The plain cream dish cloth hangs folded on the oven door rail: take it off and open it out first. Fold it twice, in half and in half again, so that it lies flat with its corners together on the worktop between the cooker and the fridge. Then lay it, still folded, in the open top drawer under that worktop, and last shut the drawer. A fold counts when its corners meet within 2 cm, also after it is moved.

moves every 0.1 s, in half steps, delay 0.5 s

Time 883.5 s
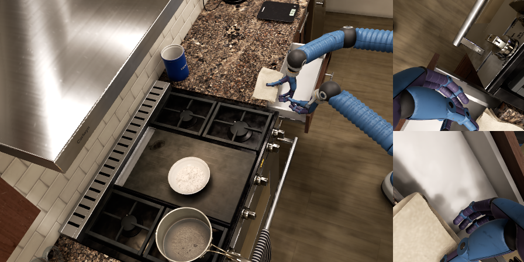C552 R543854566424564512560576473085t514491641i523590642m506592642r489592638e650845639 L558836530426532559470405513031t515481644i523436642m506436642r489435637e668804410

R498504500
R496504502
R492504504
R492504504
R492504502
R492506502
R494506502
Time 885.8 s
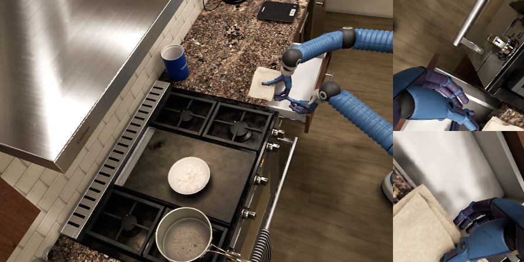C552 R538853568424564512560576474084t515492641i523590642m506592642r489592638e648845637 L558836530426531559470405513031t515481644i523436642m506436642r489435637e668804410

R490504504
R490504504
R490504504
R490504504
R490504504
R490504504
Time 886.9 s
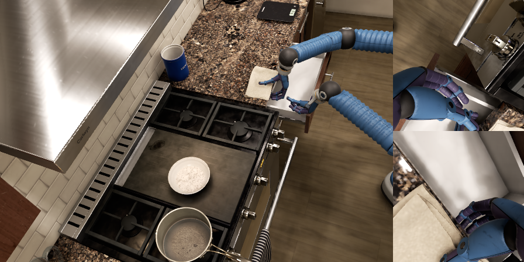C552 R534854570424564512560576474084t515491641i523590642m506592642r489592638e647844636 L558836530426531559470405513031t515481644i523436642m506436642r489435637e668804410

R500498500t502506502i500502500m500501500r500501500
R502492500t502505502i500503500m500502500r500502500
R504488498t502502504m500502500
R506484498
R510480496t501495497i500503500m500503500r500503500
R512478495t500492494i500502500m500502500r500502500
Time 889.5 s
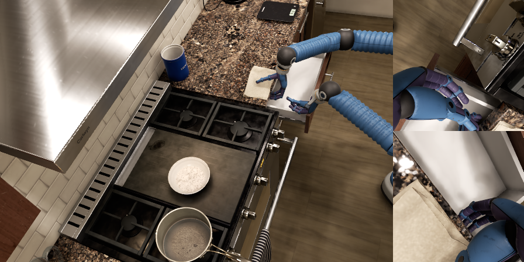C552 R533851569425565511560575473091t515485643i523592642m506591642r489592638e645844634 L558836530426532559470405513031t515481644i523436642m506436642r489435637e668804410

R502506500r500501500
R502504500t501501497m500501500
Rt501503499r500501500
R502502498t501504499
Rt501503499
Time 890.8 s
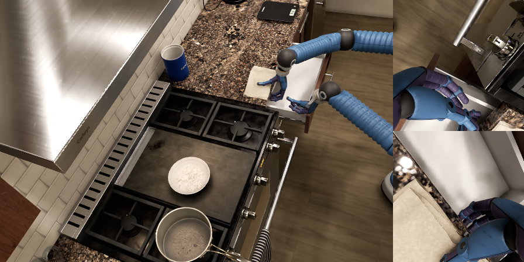C552 R533854569424564512560575473085t515490641i523591642m506591642r489592637e646845634 L558837530426532559470405513031t515481644i523436642m506436642r489435637e668804410

R510502494
R510502496t501506501
hold
hold
hold
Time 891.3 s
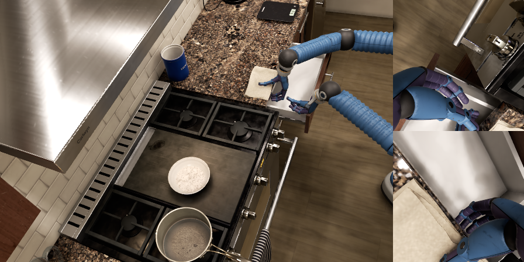C552 R534854568424564512560575473086t515490641i523591642m506591642r489592637e646845635 L558837530426532559470405513031t515481644i523436642m506436642r489435637e668804410

R504498498i500501500m500501500
R504492498r500501500
R504486498t500505501i500501500
R504484500
R510478502t500501500
R514472503t500498500 L502496500
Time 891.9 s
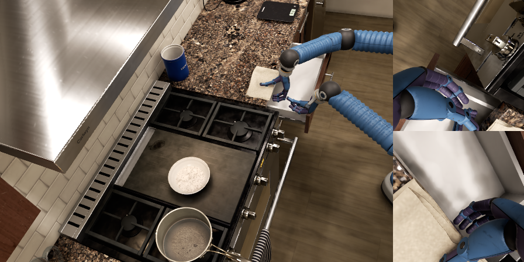C552 R536854567424564512560575473086t515490641i523591642m506591642r489592637e647845635 L558836530426532559470405513031t515481644i523436642m506436642r489435637e668804410

R520474509t499495499 L500496504498496502500
R527480517 L498498508498490504500
R533486529 L495498516496484504500
R538490534t500499500 L491498522494478504500
R540492538t500499500 L491498526494476504500
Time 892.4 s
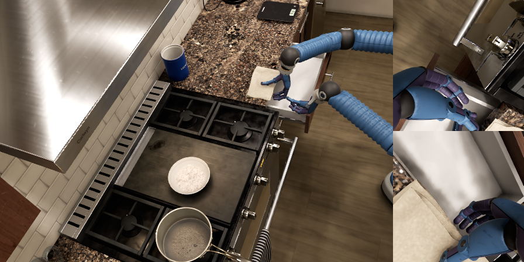C552 R537850568425565511560575473081t516496642i523592642m506592642r489593637e647844635 L557837530426532559470405513031t515481644i523436642m506436642r489435637e668804410

R542494536 L491500524494474506500
R541494532 L489500523494474506500
R537494530 L487502523494478504500
R529494523 L483502523496486502500
R521496513 L479502523
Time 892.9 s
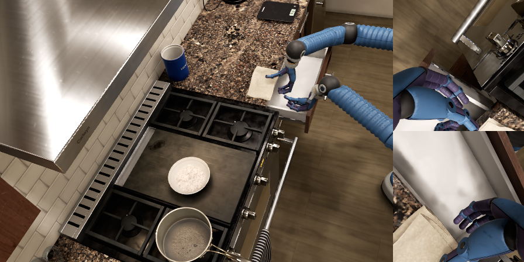C552 R545847575424564511560575473086t515491641i523592642m506592642r489593637e652842642 L555837534418531548471405512031t515481644i523436642m506436642r489435637e667801416

R514496505e513492513 L477502519
R514494505 L477502517
R516494507 L477502519
R516498507 L477502519
R514496505 L477504521
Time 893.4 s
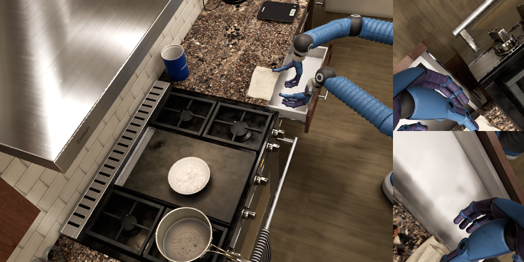C552 R554847583424565511560575473086t515490641i523592642m506592642r489593637e661839653 L550838539410529531473404512031t515481644i523436642m506436642r489435637e665797430

R512494505 L477502517
L486500511
R506496500
hold
R502494498
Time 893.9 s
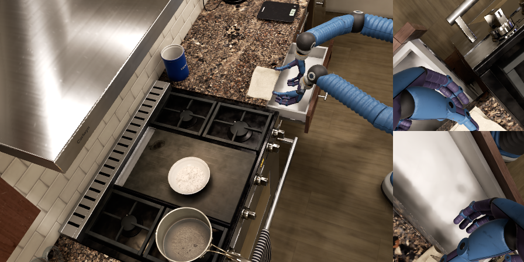C552 R557847585425565512560575473086t515490641i523592642m506592642r489593637e665836657 L543840545410530531473404512031t515481644i523436642m506436642r489435637e664799441

hold
L500496500
L498496500
L496496502
R504496498 L496494502
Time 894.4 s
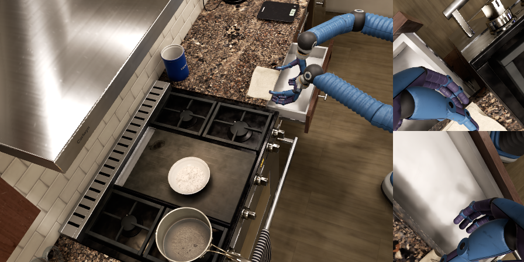C552 R558847585425565511560575473086t515490641i523592642m506592642r489593637e666835658 L540841547410529531473404512031t515481644i523436642m506436642r489435637e664801446

L498494502
L498496500
L496496500
L496496502
L498496502
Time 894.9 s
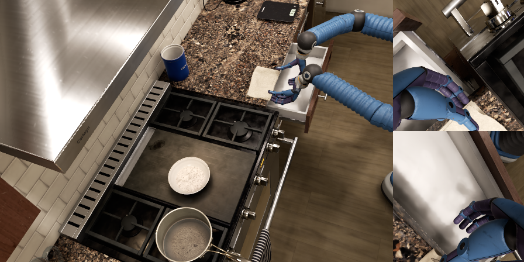C552 R558847585425565511560575473086t515490641i523592642m506592642r489593637e666836658 L538841548410529531473404512031t515481644i523436642m506436642r489435637e664801448

L498496502
hold
hold
hold
L508496496
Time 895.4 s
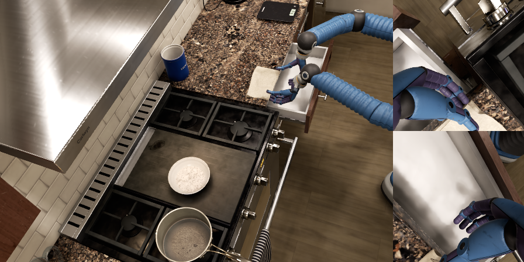C552 R558847585425565511560575473086t515490641i523592642m506592642r489593637e666836658 L537841548410529531473404512031t515481644i523436642m506436642r489435637e664802450

L514496493
L518494491
L518494493
L518496493
L516496493
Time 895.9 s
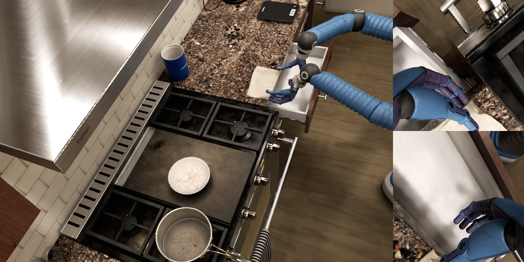C552 R558847585425565511560575473086t515490641i523592642m506592642r489593637e666836658 L536841549410529531473404512031t515481644i523436642m506436642r489435637e664802451

L510496494
hold
hold
hold
L506502504504506504500
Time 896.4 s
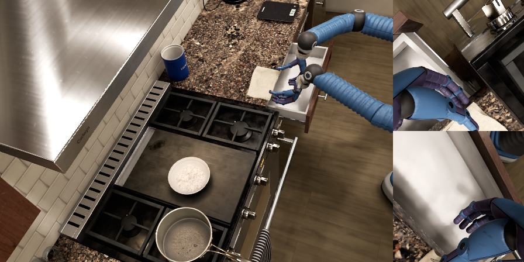C552 R558847585425565511560575473086t515490641i523592642m506592642r489593637e666835658 L540841547410529531473404512031t515481644i523436642m506436642r489435637e664801446

L508512508506512510500
L506516508509514512500
L504514510508512510500
L500508510504508506500
L496502510502504504500
L492500508
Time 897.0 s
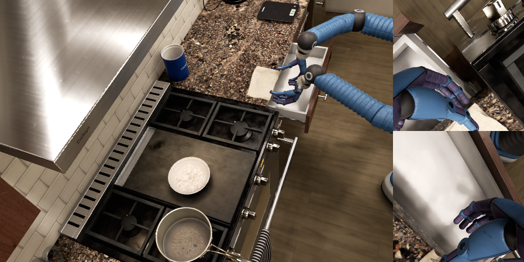C552 R558847585425565511560575473086t515490641i523592642m506592642r489593637e666835658 L541841547410528533474404511031t515481644i523436642m506436642r489435637e664801444

L492498508
L492496506
L494494504
L498492502
L502488500
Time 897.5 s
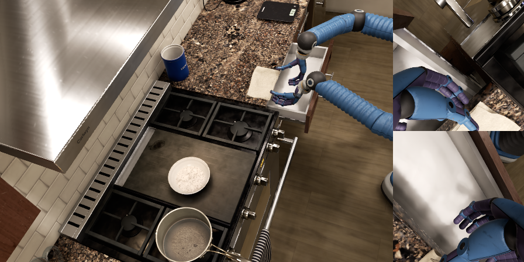C552 R558847585425565511560575473086t515490641i523592642m506592642r489593637e666835658 L540845551411520542482402508031t515481644i523436642m506436642r489435637e663806440

L502484500
L502484498
L502486498i500502500
L500486498
L500484500
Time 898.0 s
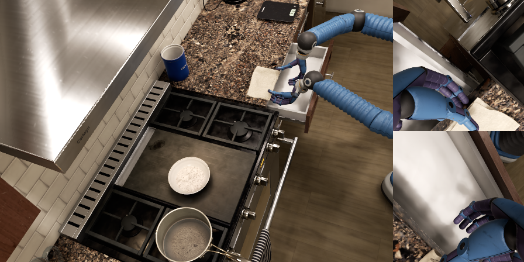C552 R558847585425565511560575473086t515490641i523592642m506592642r489593637e666836658 L538845552411520542482402508031t515481644i523435642m506436642r489435637e663807444

L500482500
L500482500i499504499
L498482500
L498484502i500501500
L500484502i500499500
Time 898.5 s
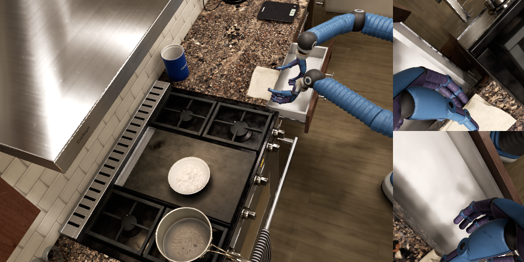C552 R558847585425565511560575473086t515490641i523592642m506592642r489593637e666835658 L538842552411520542482402508032t515481644i523434643m506436642r489435637e664806444

L500484500
L500484500i500499500
hold
hold
hold
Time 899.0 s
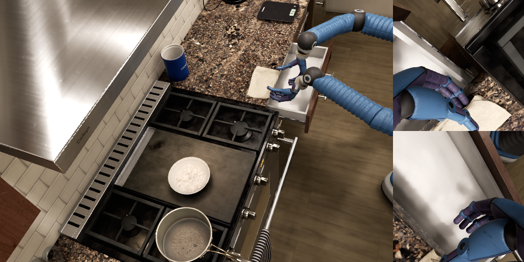C552 R558847585425565511560575473086t515490641i523592642m506592642r489593637e666836658 L537839553411520542482402508030t515481644i523437642m506436642r489435637e664804445

L504498498504502508500
L506498496507504514500
L508500494507504518500
L508498496509504520500
L506500498509504518500
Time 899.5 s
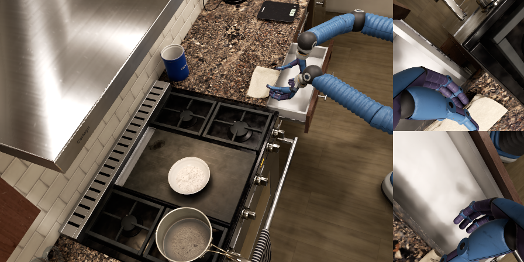C552 R558847585425565511560575473086t515490641i523592642m506592642r489593637e666836658 L537837553411520542482402508031t515481644i523436642m506436642r489435637e664803446

L506502498509504518500e497536488
L506502496507504518500e497554488
L506502496507504518500
L506498496509504520500
L508498496509504518500
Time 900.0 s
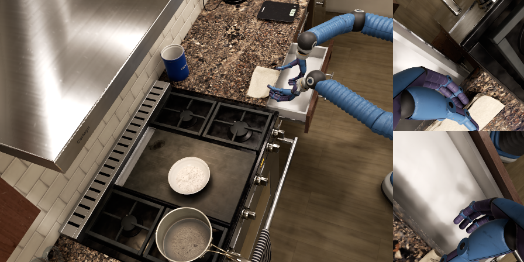C552 R558847585425565511560575473086t515490641i523592642m506592642r489593637e666835658 L537837553411506545494400503031t515481644i523436642m506436642r489435637e664805439

L508500498505502512500
hold
hold
hold
L502496500496498490500
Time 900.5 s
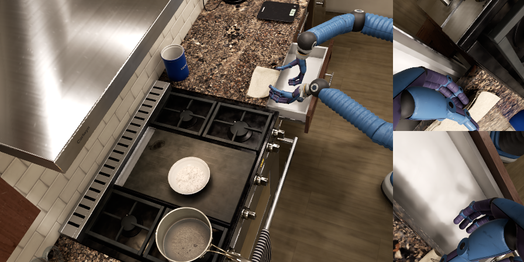C552 R558847585425565511560575473086t515490641i523592642m506592642r489593637e666836658 L538837552413488548511401495031t515481644i523436642m506436642r489435637e664814433

L500496500491496480500
L500492502491496476500
L502496502491496474500
L502496500489496474500
L502498500489496476500
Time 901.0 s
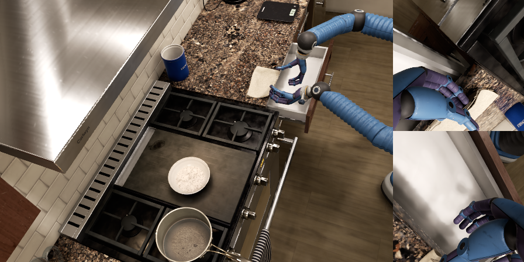C552 R558847585425565511560575473086t515490641i523592642m506592642r489593637e666836658 L539837552414483548516401493031t515481644i523436642m506436642r489435637e664817431

L504502502491494478500
L504504500491494482500
L504506500
L504508498
L504508496500500498500
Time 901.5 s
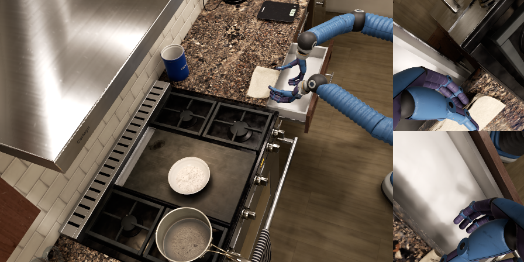C552 R558847585425565511560575473086t515490641i523592642m506592642r489593637e666836658 L538838552411506546495400502031t515481644i523436642m506436642r489435637e663809438

L506508496
L508508496
L510506496
L516500489500502498500
L523496483500506494500
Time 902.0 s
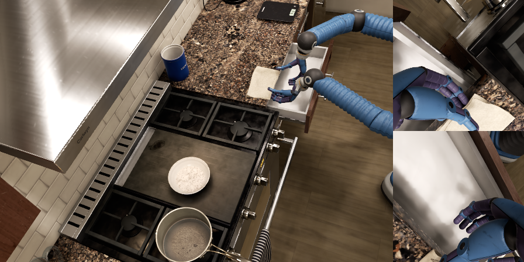C552 R558847585425565511560575473086t515490641i523592642m506592642r489593637e666836658 L538842553411519542482402508030t515481644i523437641m506436642r489435637e663808444

L527490477498508490500
L529488475497510488500
L530482465500512490500
L534478456502514494500
L534474448502514494500
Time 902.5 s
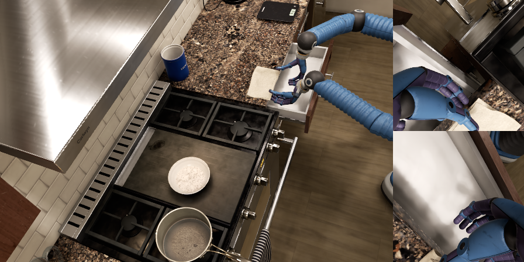C552 R558847585425565511560575473086t515490641i523592642m506592642r489593637e666836658 L539844552412520542481402508031t515481644i523436642m506436642r489435637e663809441

L534474448502512494500
L534474448502512494500
R502496500 L530476451502512496500
L519484469502508498500
L510492490
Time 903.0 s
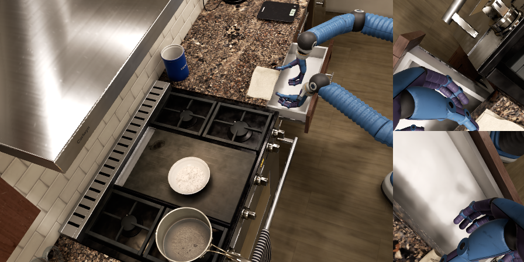C552 R558847585425565511560575473086t515490641i523592642m506592642r489593637e666836658 L548842543419528551474404511031t515481644i523436642m506436642r489435637e664808428

hold
L502496500
hold
hold
R483496485
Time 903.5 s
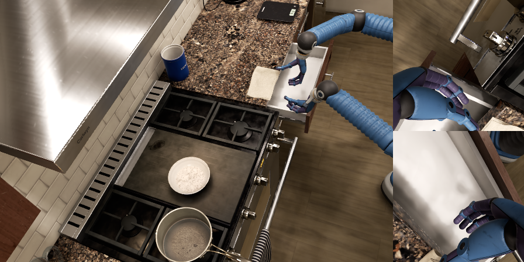C552 R558847585425565511560575473086t515490641i523592642m506592642r489593637e666836658 L555837532425531559471405513031t515481644i523436642m506436642r489435637e667808413

R465498474t500501500
R457500468
R457500468t500502500r500499500 L502496498
R457498468t500501500i500499500m500499500
R459498470 L504494498
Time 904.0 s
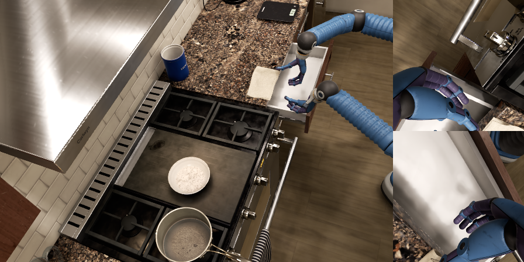C552 R558847585425565511560575473086t515490641i523592642m506592642r489593637e666836658 L556837532426531559471405513031t515481644i523436642m506436642r489435637e667808413

R467502475 L504496500
R473506483
R477506487
R482506491
R490506492
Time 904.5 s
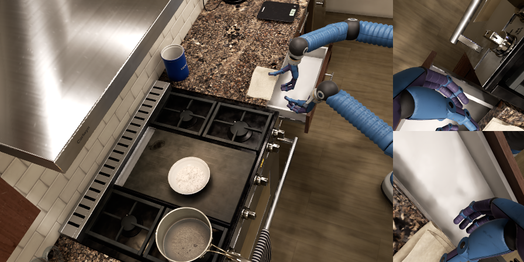C552 R548848578425565511561575473085t515492641i523592642m506592642r489592637e655841647 L555837532426531559471405513031t515481644i523436642m506436642r489435637e667808413

R496506496
R500506498
R500504498
R502504500
R504504500
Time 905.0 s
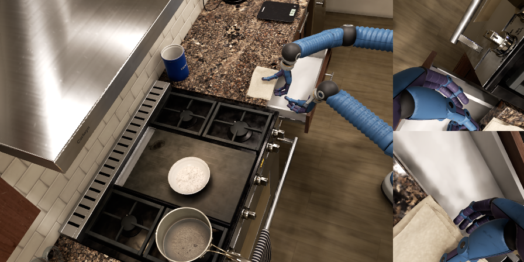C552 R538850573425565511561575473084t515492641i523591642m506591642r489592637e650843640 L556837532426531559471405513031t515481644i523436642m506436642r489435637e667808413

R504504500
R502506498
R502504498
R504502498t501503501
R506502498
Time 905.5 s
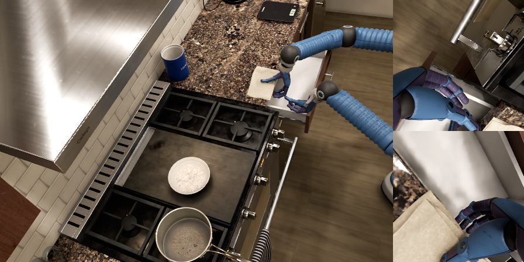C552 R537853573425565511560575473084t515492641i523591642m506591642r489592637e649844639 L556837532426531559471405513031t515481644i523436642m506436642r489435637e667808413

R508500496t501505502
R510500496
R512500495t501506502
R512500493t501507502
R512500493
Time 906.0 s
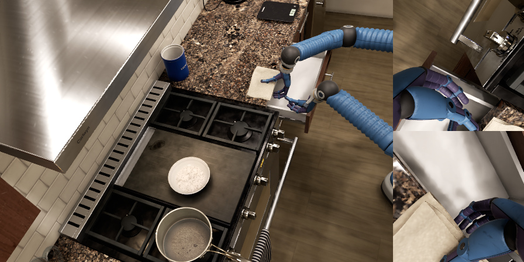C552 R538854573424564512560575473087t514489640i523591642m506591642r489592637e650844640 L556837532426531559471405513031t515481644i523436642m506436642r489435637e667808413

R512500493t501508502
R512500493t501509502
R512500493
R510500496t501509502
R510502496t501509502
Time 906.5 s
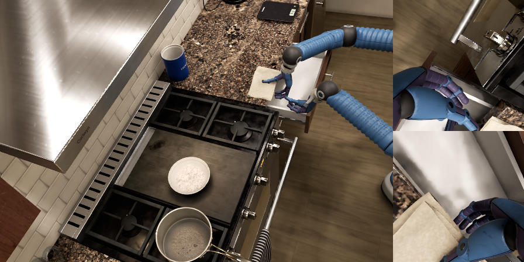C552 R540854572424564512560575473087t515489641i523591642m506591642r489592637e651844640 L556837532426531559471405513031t515481644i523436642m506436642r489435637e667808413

R510502494t501510502
R508502496
Rt501510503
R504502498t501510503
hold
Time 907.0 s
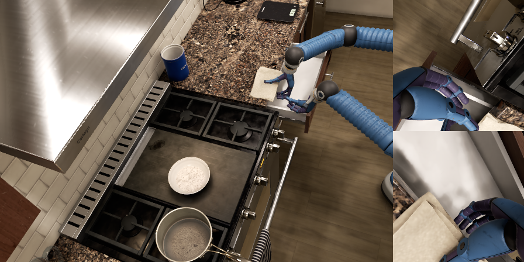C552 R542854571424564512560575473086t515490641i523591642m506591642r489592637e651844641 L556837532426531559471405513031t515481644i523436642m506436642r489435637e667808413

Rt501510502
hold
hold
hold
R502504498
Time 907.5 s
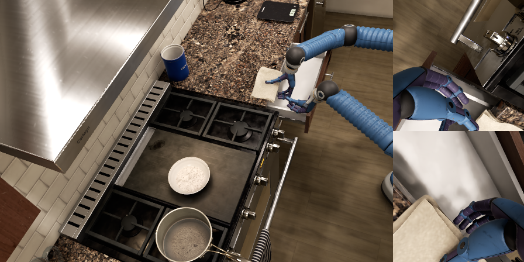C552 R543854570424564512560575473085t515491641i523591642m506591642r489592637e651844641 L556837532426531559471405513031t515481644i523436642m506436642r489435637e667808413

hold
Rt502510503
Rt502511503
R502502498t502510503i500501500m500501500r500501500
R504496498
R506486498t501509503
R510474498t501507503i500501500m500501500r500501500
R518464499t501504502i500501500m500501500
R533466511502502500500t500497502i500502500m500502500r500502500
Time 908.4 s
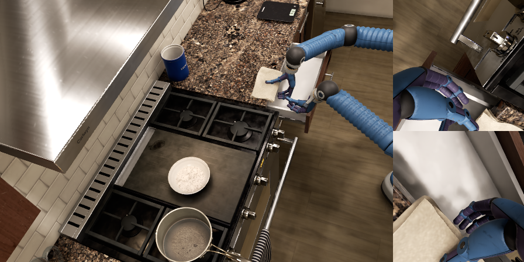C552 R543854570424564512560575473085t515492641i523591642m506591642r489592637e651844641 L556837532426531559471405513031t515481644i523436642m506436642r489435637e667808413

R547476524504504498500t499490500
R558488537504506498500t499491497i500502500m500502500r500502500
R562496545504508498500t499493497
R562502549506508498500t499495497
R560506549506506498500i500501500m500501500
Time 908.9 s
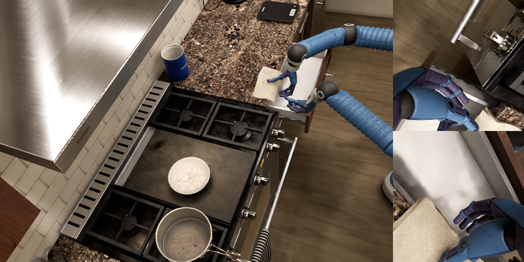C552 R545849571425565512560575473079t516499644i523593642m506593642r489593637e651843641 L556837532426531559471405513031t515481644i523436642m506436642r489435637e667808413

R556516550504504498500
R550522548502502498500
R542528544
R538530538t500500498
R529530521
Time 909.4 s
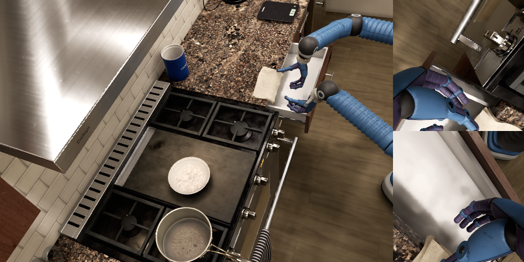C552 R559847581426565518560576473092t515488642i523595642m506595642r489596637e661838653 L556837532426531559471405513031t515481644i523436642m506436642r489435637e667808413

R522528505 L502496498
R516518495
R516506493
R516500491
R516496493
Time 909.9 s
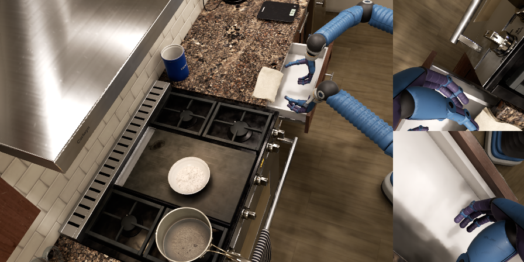C552 R572856594427565521560576473094t515487641i523595642m506595642r489596637e678830668 L556837532426531559471405513031t515481644i523436642m506436642r489435637e667808413

R514494495
R516494493
R518494491m500503500
R518494491
Rm500504500
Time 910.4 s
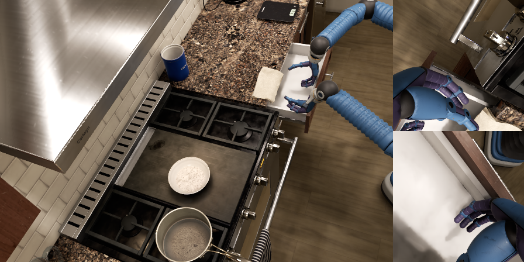C552 R576860593427565521560575473093t515487641i523595642m506595642r489596637e682827670 L556837532426531559471405513031t515481644i523436642m506436642r489435637e667808413

hold
Rm500503499
hold
R506496498
R516496493
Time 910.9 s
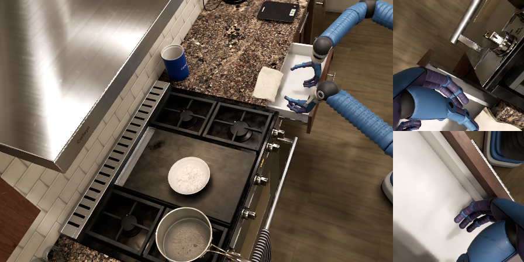C552 R579860592427565521560575473092t515487641i523595642m506594642r489596637e683826671 L556837532426531559471405513031t515481644i523436642m506436642r489435637e667808413

R526496489
R529494487m500504500
R529494487
R522496491
hold
Rm500502499
hold
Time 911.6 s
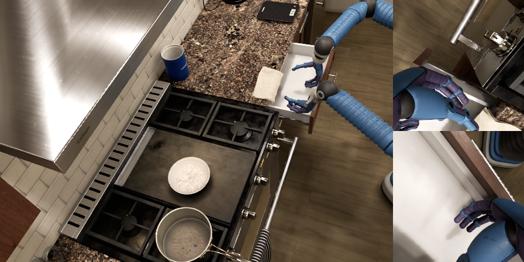C552 R582860591427565521560575473093t515487641i523595642m506595642r489596637e683825672 L556837532426531559471405513031t515481644i523436642m506436642r489435637e667808413

R504496498m500501499
R512496493
R522494489
R527494487
R527494487
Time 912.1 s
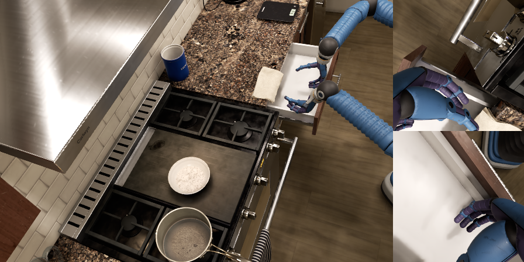C552 R585860590427565521560575473094t515487641i523595642m506597642r489596637e685824672 L556837532426531559471405513031t515481644i523436642m506436642r489435637e667808413

R520496491
hold
R506496498m500502500
hold
Rm501502500
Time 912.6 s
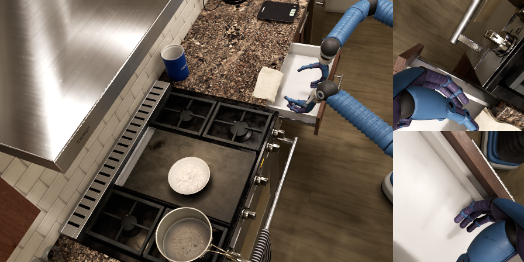C552 R588860588427565521560575473093t515487641i523595642m506595642r489596637e685823673 L556837532426531559471405513031t515481644i523436642m506436642r489435637e667808413

R512494493
R522494489
R529494487
R527494487
R520496491
hold
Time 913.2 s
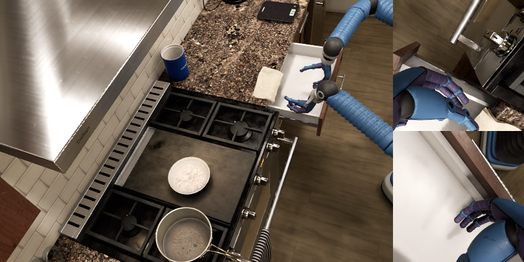C552 R590860588428566521560575473094t515487641i523595642m506596642r489596637e686823673 L555837532426531559471405513031t515481644i523436642m506436642r489435637e667808413

hold
Rm500502500
R504494498
R512494495
R520494491
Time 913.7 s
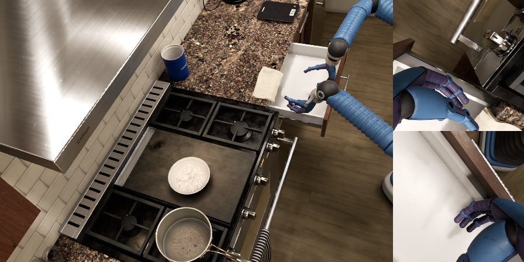C552 R595860585427565521560575473094t515487641i523595642m507596642r489596637e687821674 L556837532426531559471405513031t515481644i523436642m506436642r489435637e667808413

R526494489m500502500
R525494487
R518496491
R510496496
Rm499502499
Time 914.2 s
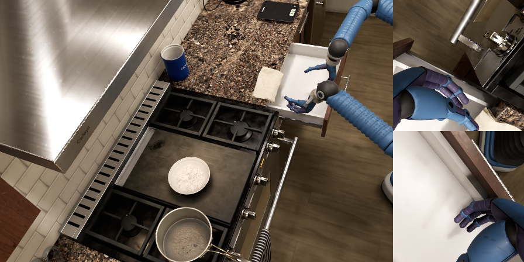C552 R596860585428566521560575473093t515487641i523595642m506595642r489596637e687821674 L555837532426531559471405513031t515481644i523436642m506436642r489435637e667808413

hold
R502494498t500501502i500499500m500500499r500499500 L504496500t500502500i500498500m500498500r500498500
R480490499500498504500t500504502 L502500508498496500500
R452484502503498512500t500508501i500496500m500498500r500497500 L499504518498492500500
R436480501505496518500t500515502i499492500m500495500 L493508528496490500500t500504500i500496500m500496500r500496500
